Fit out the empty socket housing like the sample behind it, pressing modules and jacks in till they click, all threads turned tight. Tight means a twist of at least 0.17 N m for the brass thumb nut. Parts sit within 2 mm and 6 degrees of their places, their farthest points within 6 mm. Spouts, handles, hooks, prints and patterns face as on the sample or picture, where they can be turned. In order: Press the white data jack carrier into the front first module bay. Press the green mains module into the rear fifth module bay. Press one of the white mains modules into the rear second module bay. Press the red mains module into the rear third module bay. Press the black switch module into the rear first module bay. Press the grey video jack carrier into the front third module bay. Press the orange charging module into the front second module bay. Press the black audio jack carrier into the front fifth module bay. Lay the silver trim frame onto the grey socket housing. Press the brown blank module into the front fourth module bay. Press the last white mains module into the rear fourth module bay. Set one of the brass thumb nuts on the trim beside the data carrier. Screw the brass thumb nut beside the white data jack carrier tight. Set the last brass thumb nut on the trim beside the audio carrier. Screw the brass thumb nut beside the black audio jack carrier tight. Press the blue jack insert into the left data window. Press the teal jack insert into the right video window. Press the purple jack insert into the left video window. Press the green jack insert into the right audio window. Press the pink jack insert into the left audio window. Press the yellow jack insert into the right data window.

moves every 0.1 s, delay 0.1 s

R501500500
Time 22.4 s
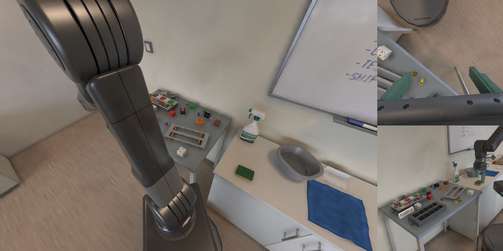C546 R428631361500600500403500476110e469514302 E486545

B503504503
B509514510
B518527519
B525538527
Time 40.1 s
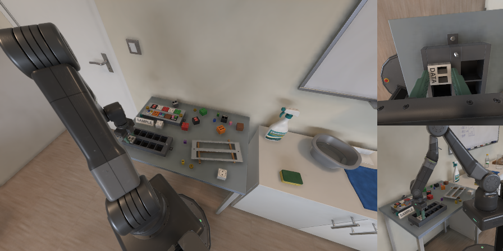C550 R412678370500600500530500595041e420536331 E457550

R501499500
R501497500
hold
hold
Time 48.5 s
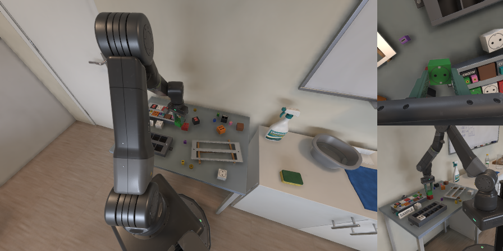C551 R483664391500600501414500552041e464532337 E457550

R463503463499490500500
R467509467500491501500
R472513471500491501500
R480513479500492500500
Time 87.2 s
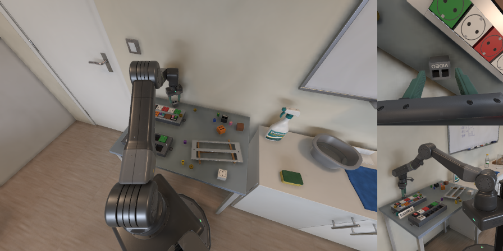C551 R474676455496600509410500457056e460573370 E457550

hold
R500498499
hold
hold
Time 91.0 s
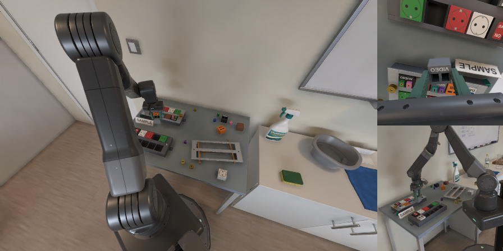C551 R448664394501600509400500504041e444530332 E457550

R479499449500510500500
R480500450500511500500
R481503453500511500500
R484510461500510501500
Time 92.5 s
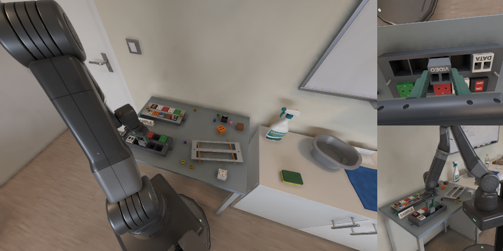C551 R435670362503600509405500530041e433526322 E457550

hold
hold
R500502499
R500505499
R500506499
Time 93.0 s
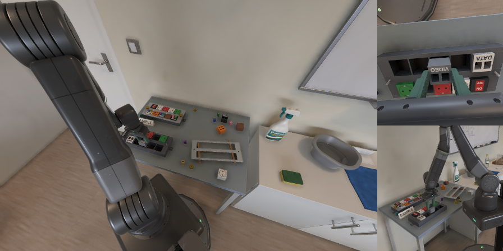C551 R435671362503600509405500530041e433527323 E457550

R500505499
R500503499
hold
hold
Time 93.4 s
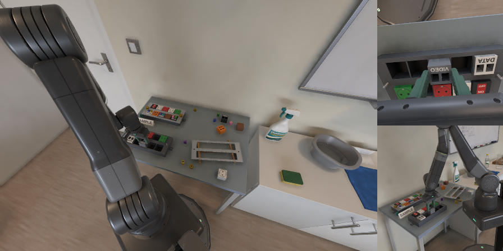C551 R435673362503600509405500530041e432528325 E457550

R500504499
R500508499
R500510499
R500510499
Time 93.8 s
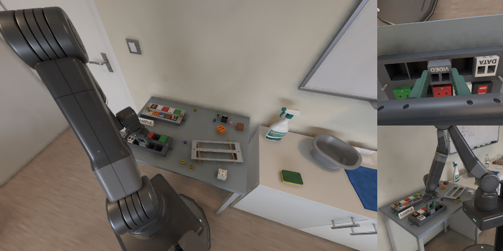C551 R435675362503600509405501530041e431530327 E457550

R500510499
R500508499
R501509499
R500512499500500500500
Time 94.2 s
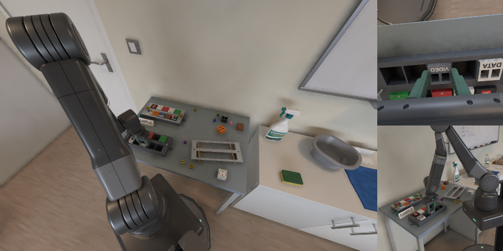C551 R435678362503600509405500530041e429532330 E457550

hold
hold
R500505499
R500499499
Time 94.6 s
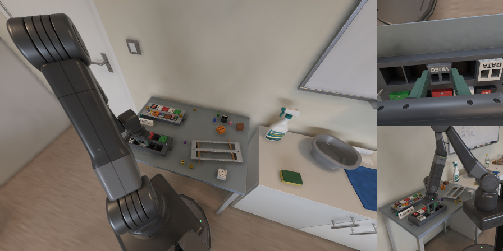C550 R434678363503600509405500530041e429532331 E457550

R500497499
hold
hold
R500498499500500500511
R500499499
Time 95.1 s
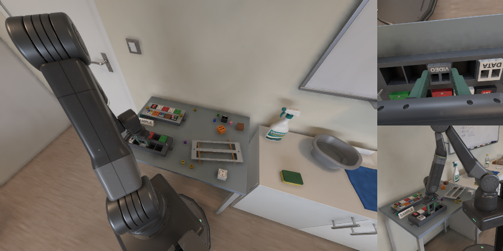C551 R435678362503600509405500530041e430532329 E457550

hold
hold
hold
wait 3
R502494499
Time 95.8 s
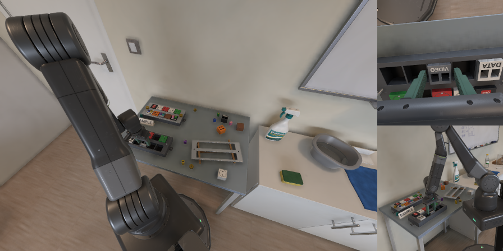C551 R435678362503600509405500530052e430532330 E457550

R505488500500501500500
R513484503500504501500
R523485505499507501500
R536491508499509501500
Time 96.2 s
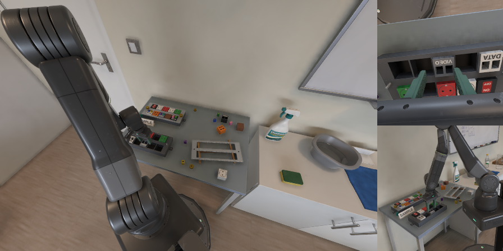C551 R439673363503600509406499534052e433529327 E457550

R545497510499509501503
R550499512499509501500
R551499512500509500500
R552500512500509500500
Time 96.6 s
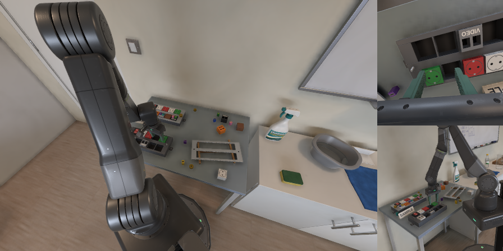C551 R458672368502600507412498547055e446527330 E457550

R552500512499509500500
R552500512499510500500
R552499512500510500500
R552499512500509500500
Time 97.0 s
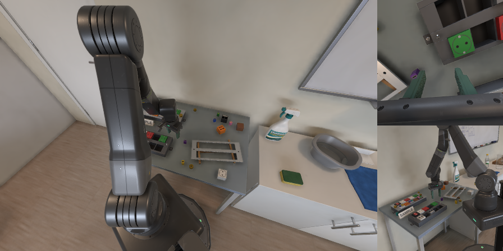C551 R484672374501600505420498560055e464530335 E457550

R551500512499509500500
R551500512499510500500
R551499512499510500500
R551499512499509500500
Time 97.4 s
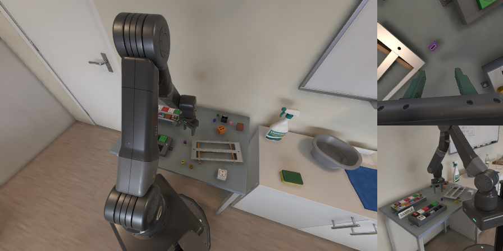C551 R503672379501600504429498570055e475533337 E457550

R551500512499509500500
R551500512500509500500
R551499512500509500500
R551499512499509500500
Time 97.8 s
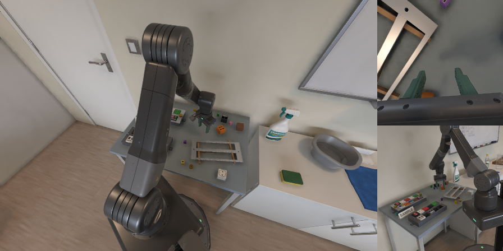C551 R526672385500600502439498579055e488538340 E457550

R550500512499510500500
R546504511499510500500
R539508509499509500500
R527510506500507500500
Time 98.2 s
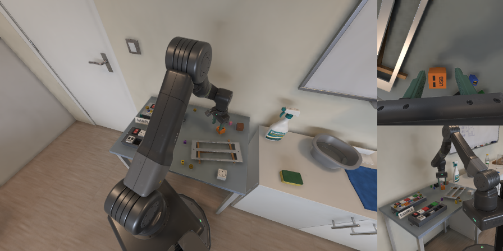C551 R547673390500600500451500587055e500547343 E457550

R516509504500505499500
R507504502
R501501500
hold
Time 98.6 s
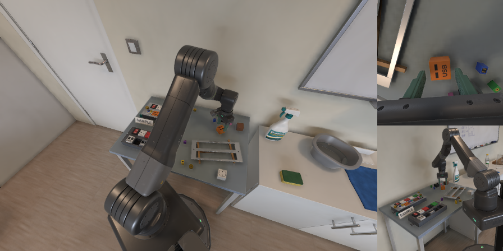C551 R553676392500600500456500590055e505553345 E457550

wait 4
R499499499
hold
hold
R499503500
R499508500
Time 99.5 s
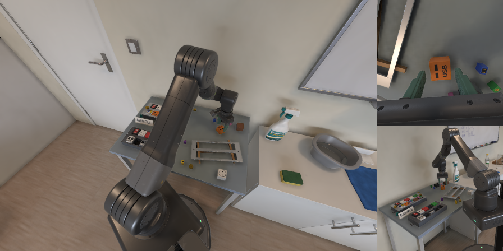C551 R553676392500600500456500590055e505552345 E457550

R499509500
R499508499
hold
R500501499
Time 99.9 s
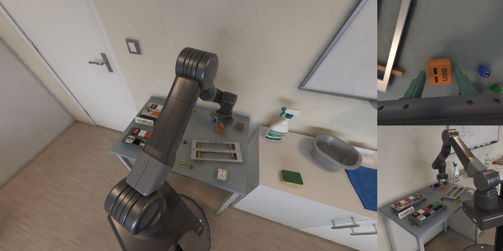C551 R553680392500600500456500590055e506554346 E457550

hold
hold
R499499500500500500475
hold
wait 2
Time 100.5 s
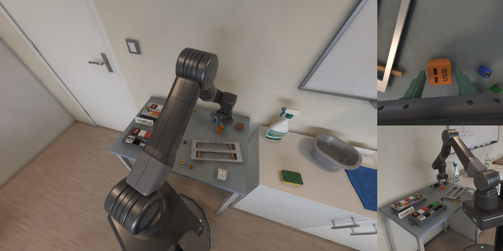C551 R553680392500600500456500590049e506555347 E457550

hold
hold
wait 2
R496494498500496500500
R491486497500492500500
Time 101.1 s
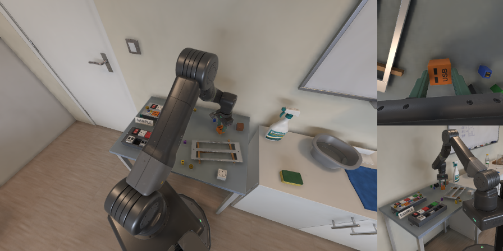C551 R552679391500600500454500589041e505554346 E457550

R482475496500487500500
R474469495500484500500
R467472493500482500500
R464480492500481501500
